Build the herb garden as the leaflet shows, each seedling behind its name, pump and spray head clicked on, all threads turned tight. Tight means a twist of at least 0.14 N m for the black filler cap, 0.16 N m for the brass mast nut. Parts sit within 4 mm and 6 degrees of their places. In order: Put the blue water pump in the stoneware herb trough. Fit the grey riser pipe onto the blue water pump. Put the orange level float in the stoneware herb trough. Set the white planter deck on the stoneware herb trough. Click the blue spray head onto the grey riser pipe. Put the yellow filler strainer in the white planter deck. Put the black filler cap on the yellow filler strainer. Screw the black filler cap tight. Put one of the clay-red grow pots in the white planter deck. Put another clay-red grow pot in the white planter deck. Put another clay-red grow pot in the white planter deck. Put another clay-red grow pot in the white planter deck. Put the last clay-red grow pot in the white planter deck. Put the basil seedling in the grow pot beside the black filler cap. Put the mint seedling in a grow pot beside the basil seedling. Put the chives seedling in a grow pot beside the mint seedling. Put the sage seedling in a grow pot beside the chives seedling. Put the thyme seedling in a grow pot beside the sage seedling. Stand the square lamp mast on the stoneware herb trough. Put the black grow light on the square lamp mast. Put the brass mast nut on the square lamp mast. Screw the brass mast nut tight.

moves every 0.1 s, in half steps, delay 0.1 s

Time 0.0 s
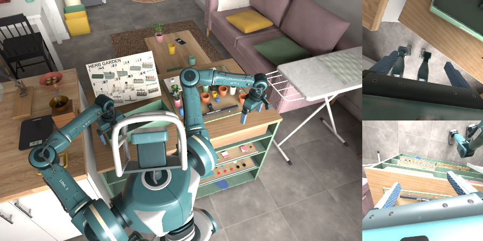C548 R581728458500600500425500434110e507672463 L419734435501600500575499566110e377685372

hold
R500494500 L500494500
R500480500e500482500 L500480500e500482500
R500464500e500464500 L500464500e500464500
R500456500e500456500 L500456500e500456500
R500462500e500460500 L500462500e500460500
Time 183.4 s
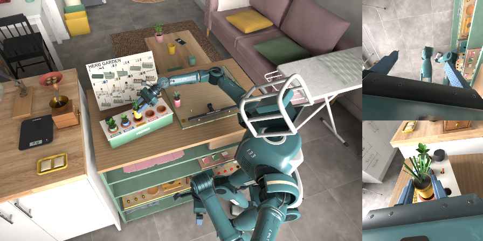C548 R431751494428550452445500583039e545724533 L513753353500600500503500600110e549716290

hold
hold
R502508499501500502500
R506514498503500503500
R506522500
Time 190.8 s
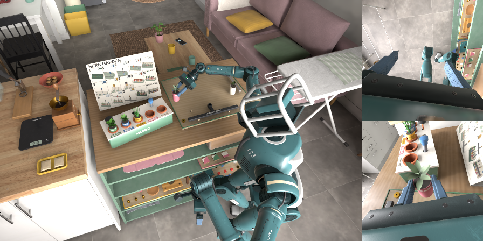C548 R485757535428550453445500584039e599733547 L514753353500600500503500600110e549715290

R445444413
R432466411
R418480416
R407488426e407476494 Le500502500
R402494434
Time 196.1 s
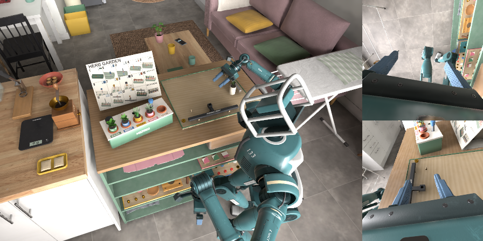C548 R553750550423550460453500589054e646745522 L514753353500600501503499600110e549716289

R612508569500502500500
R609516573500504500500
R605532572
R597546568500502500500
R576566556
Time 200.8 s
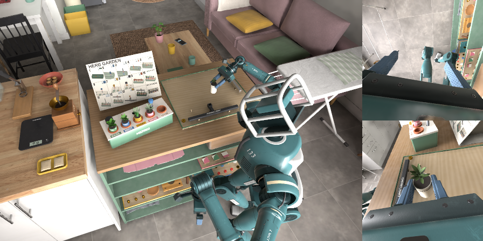C548 R540758551424550459453501588040e640746528 L514753353500600500503500600110e549716290

R386480446501496502500e448484545
R386482446500496500500e436480549
R385484448e428474550
R385484446500498500500e419474547
R385482446500496500500 Le498502501
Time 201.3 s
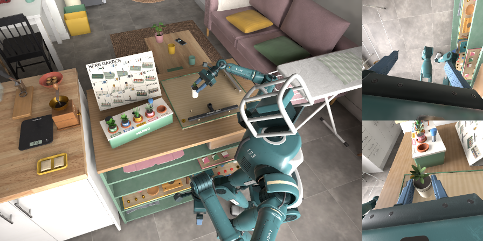C548 R510753535426551456450501586040e622740540 L514753353500600500503500600110e549716290

R385482446501496502500
R385488448
R385488448501498502500
R385492448500496500500
R393496452
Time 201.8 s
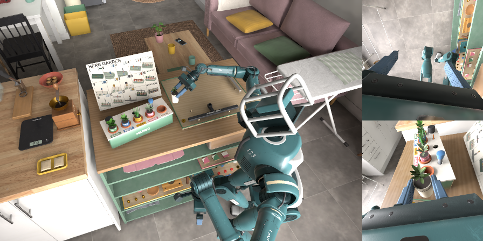C548 R479749520428550453446500584040e594732548 L514753353500600500503500600110e549716290

R408502460
R434510474501500502500
R459516486
R482512496
hold
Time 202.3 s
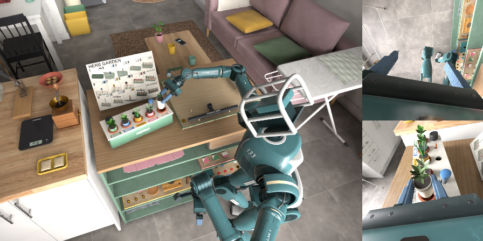C548 R464751512428550452445500584040e579729547 L514753353500600500503500600110e549716290

hold
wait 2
R504506501501500502500
R507514502
R506522500501500502500
R503524501
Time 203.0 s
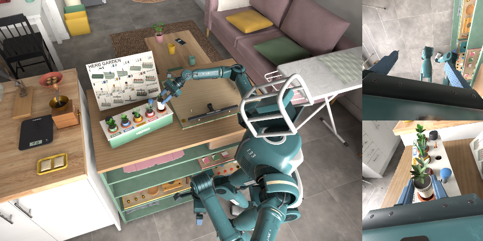C548 R465753513427550453445499584040e580730547 L514753353500600501503499600110e549716290

R500528500
R498530501
R500534500
R500534500
R500532500
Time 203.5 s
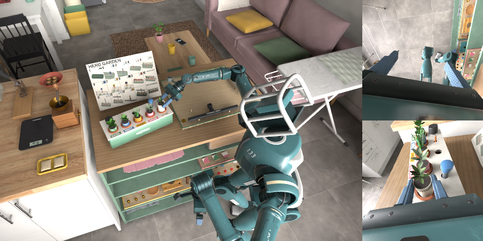C548 R465760513427549453445499584040e580731547 L514753353500600501503499600110e549716290

R500526500
R500516500
hold
hold
R500502500502500499511
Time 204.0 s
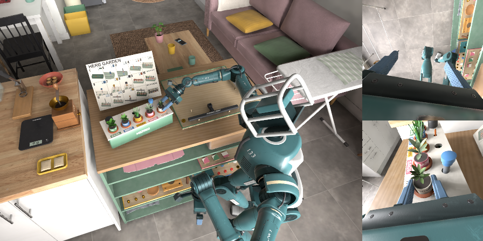C548 R465766513427549453445499584040e580731547 L514753353500600501503499600110e549716290

hold
hold
hold
R508494504
R519486513
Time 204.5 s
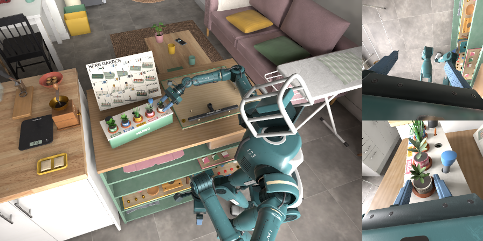C548 R466766513427550453445498584051e581731547 L513753353500600501503499600110e549716290

R537476528500502500500
R557472542501506497500
R566478556503520490496
R567496566507536483500
R564508571509548476500
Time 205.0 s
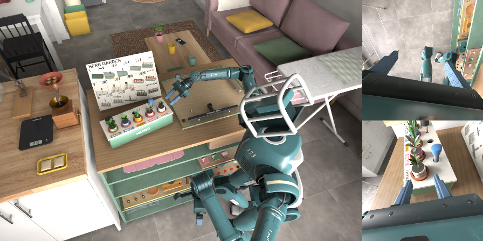C548 R480761525424556466458499591047e597732548 L514753353500600501503499600110e549716290

R561512574509554471496e552506491
R561512572507558470500e537504492
R560512570502560470496e525506494
R558510565499560471500e510498499
R559512562496560470497e502496499
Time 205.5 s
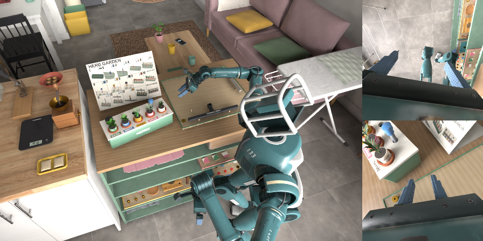C548 R496764544435575506510500600039e606733546 L514753353500600501503499600110e549716289

R560512560493560468500e494496502
R562510557490560470500
R561510555486558471500
R562508553483558474500
R564510552479560475500
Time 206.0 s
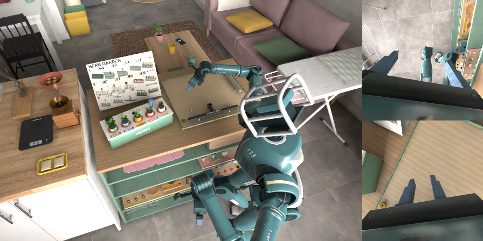C548 R512766560466591525561500580036e605731547 L514753353500600501503499600110e549716289

R565510554478560478500
R568508557476558481500
R576508563473558484500
R581508572477548489500e512504498
R587508580487530494500e523506494
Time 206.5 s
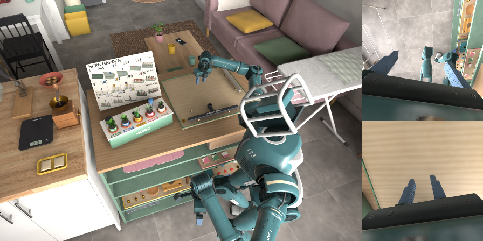C548 R532769578493599514593501538036e605731546 L514753353500600501503499600110e549716289

R588510584494512496500e530504490
R589510588e532504489
R587512587500500500500e525502494
R587514589e517502494
R587516589e506500498
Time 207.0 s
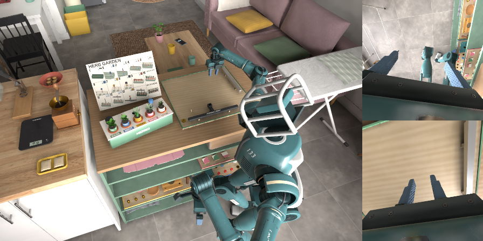C548 R555772601496599511595501532036e612732545 L514753353500600501503499600110e549716290

R587518589e492498503
R581524582e483496506
R571528573e471498508
R555530557
R532530538
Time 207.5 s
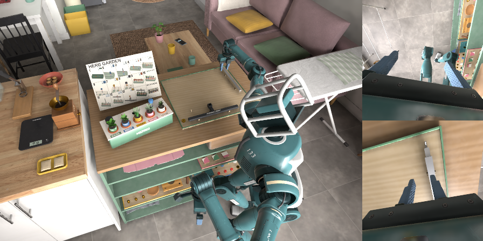C548 R576779622496599511595500532036e606732546 L514753353500600501503499600110e549716290

R513522519
R504510507
hold
hold
hold
R499512503501500502500
